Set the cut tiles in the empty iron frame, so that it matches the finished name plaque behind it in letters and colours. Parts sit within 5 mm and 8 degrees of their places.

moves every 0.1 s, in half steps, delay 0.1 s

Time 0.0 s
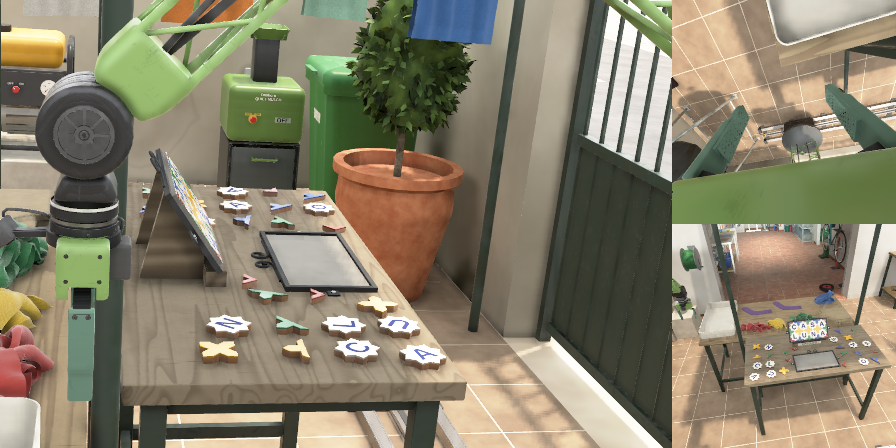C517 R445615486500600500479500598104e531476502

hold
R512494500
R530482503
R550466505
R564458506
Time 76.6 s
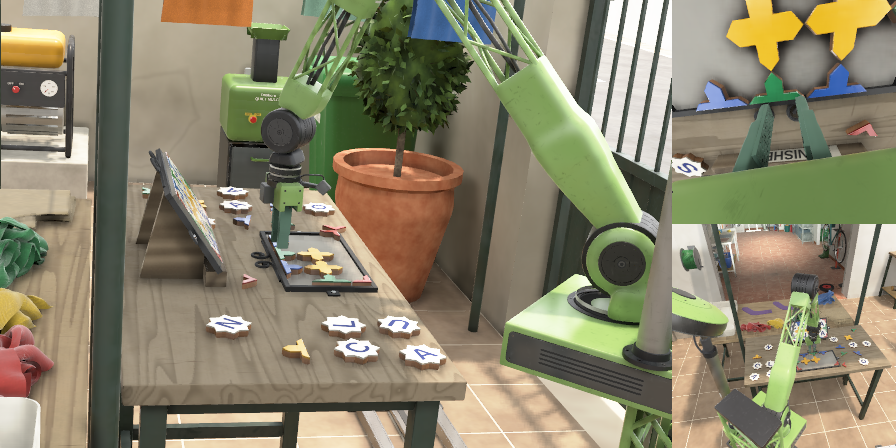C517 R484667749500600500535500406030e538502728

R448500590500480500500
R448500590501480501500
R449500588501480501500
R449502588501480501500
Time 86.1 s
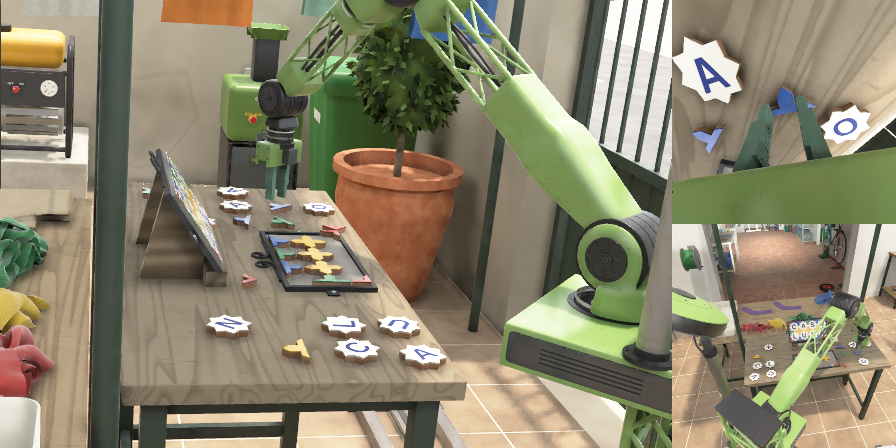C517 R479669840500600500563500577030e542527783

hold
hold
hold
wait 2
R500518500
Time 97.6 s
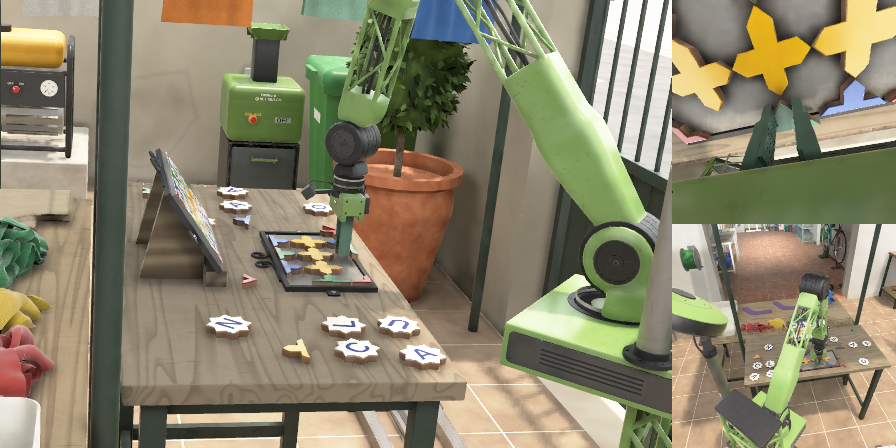C517 R518673756500600500479500598021e547499741

hold
hold
hold
R499502501500500500510
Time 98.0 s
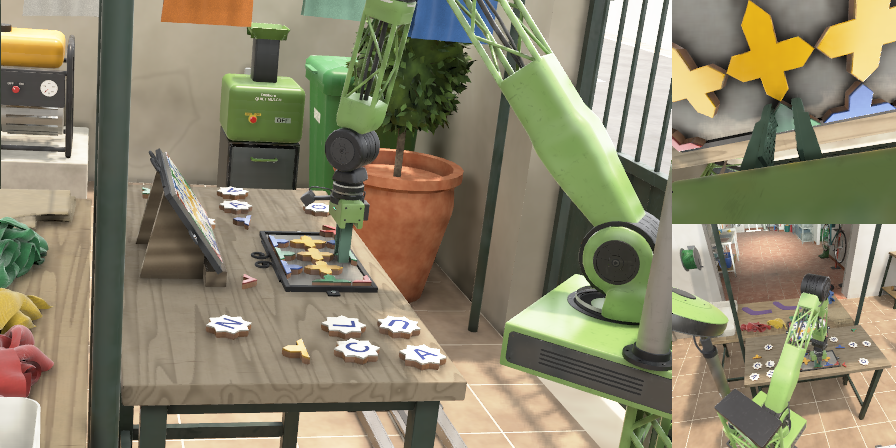C517 R518675756500600500479500598021e545500742

R500500500500500500509
hold
R500500500
hold
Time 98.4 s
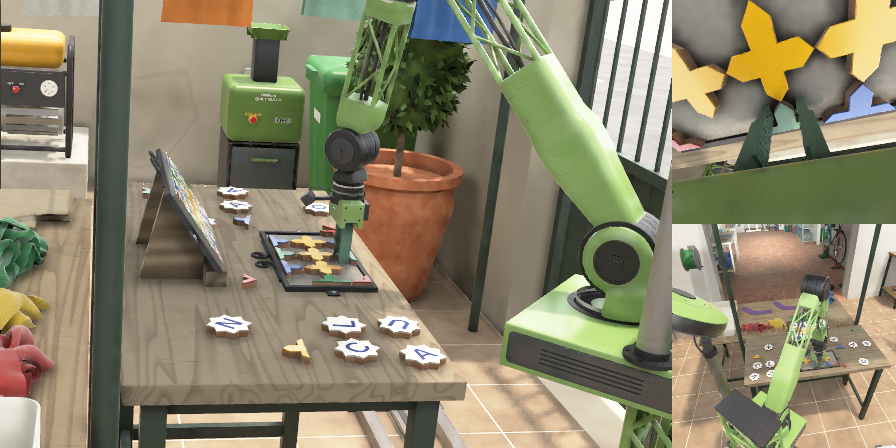C517 R518675756500600500479500598030e545500742

hold
R500478500
R496458501
R484454507499496501500
R466466516497492500500
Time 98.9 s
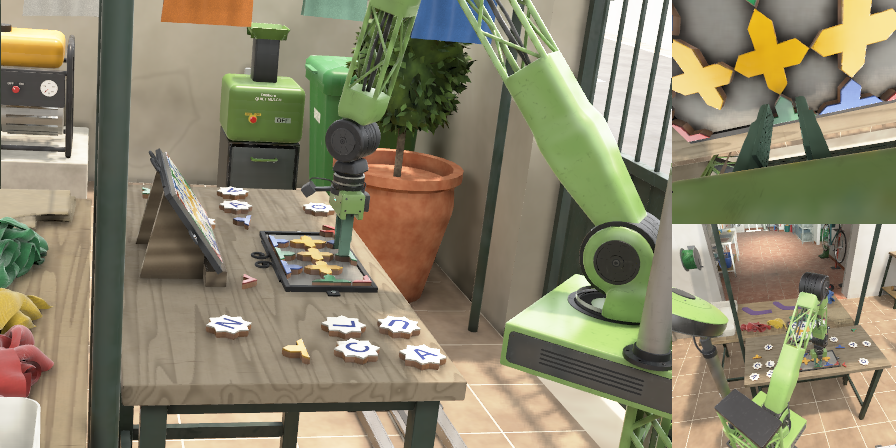C517 R517669757499600500478500598030e549497740

R447478529497486500500
R427484537499482501540
R413492545499478501540
R406498549499476504540
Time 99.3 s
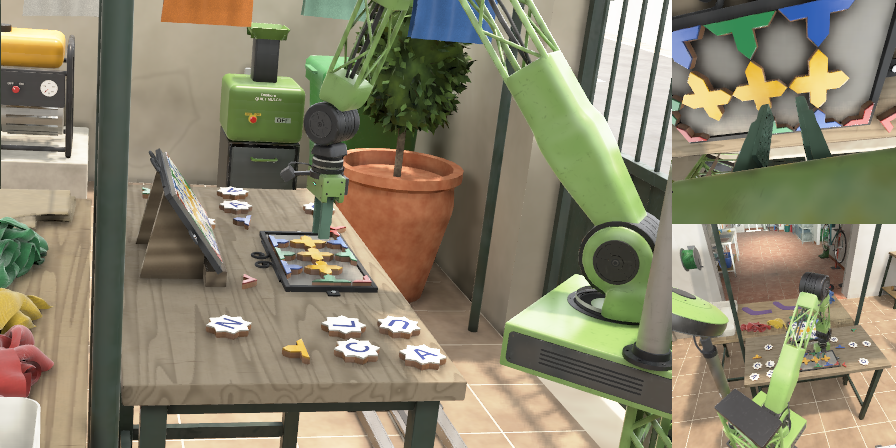C517 R504664763499600498467501594033e550497740

R403500549499476504540
R404500548499476504500
R403500549499476504500
R404502551499476504500
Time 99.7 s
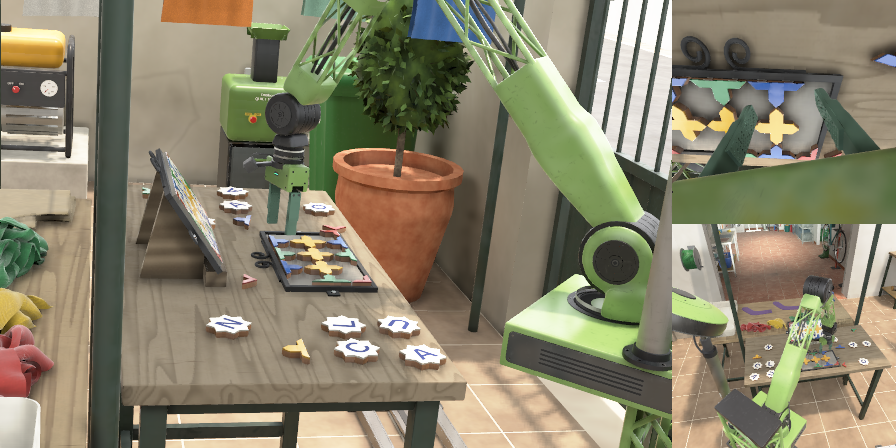C517 R483664774498600496450502587077e542504745

R403502549499476504500
R403500549499476504500
R403502549499476504500
R404504548499476504500
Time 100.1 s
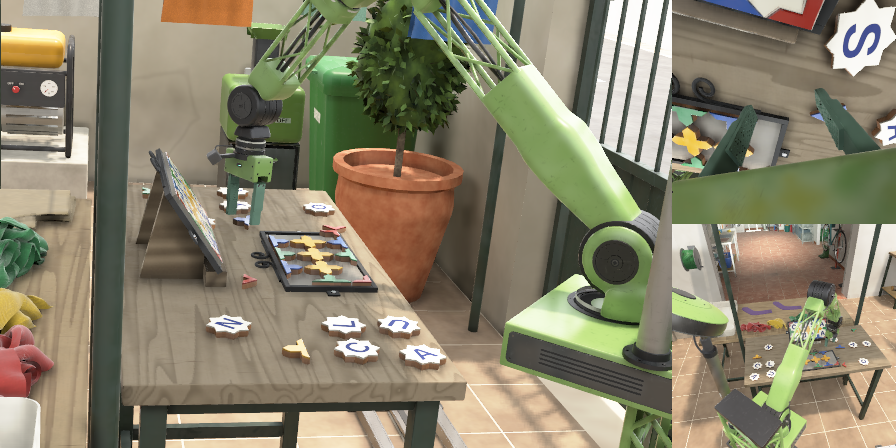C517 R461664785496600494435502576077e533514751

R413506545500478506500
R424508540500480506500
R443508527499484504500
R461510518500490503500
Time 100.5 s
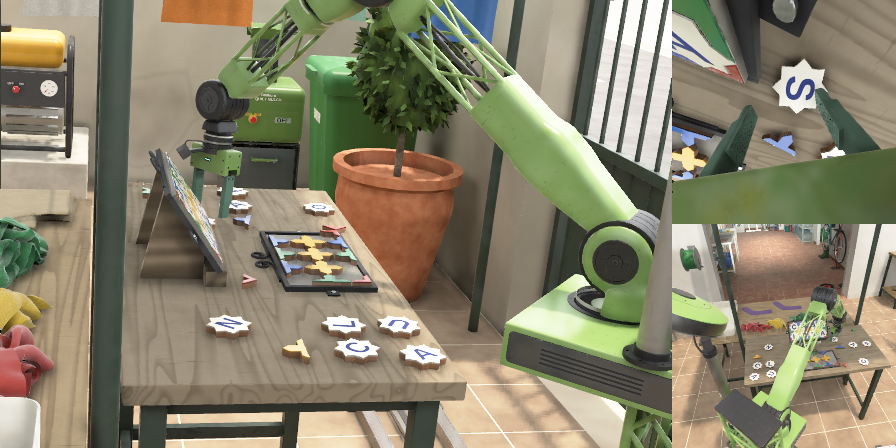C517 R443665795495600492423501564077e524526756

R480506511500494503500
R490502504
hold
hold
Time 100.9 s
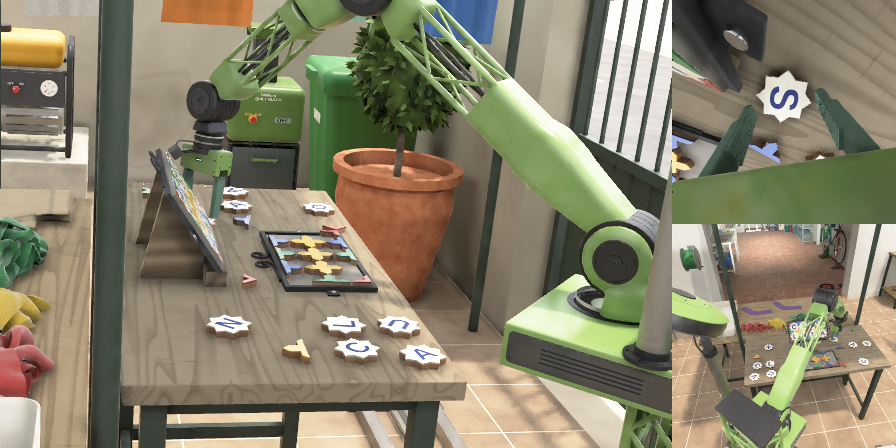C517 R439666796494599491421501561077e521531758

hold
hold
hold
R501516499
R500530497
